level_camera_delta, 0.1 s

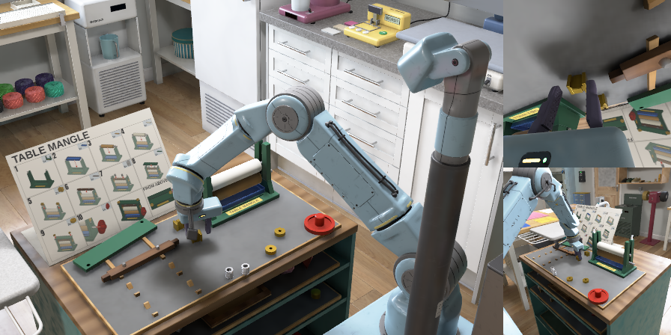R -169 962 1256, -4 99 13, -93 0 -36, 39. Base. Camera 1005, -1 52 85, 100 2 0

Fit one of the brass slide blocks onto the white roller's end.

R500500500500500501500
